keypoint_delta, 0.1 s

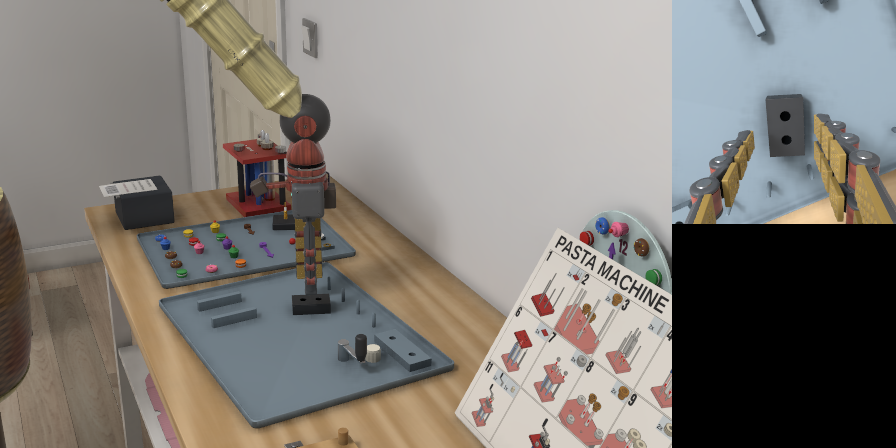R -54 674 1453, 1 100 1, -7 -1 100, 56. Base. Camera 745, 0 37 93, 100 1 0

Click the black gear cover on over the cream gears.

R500501501500501499500501499 B500500500
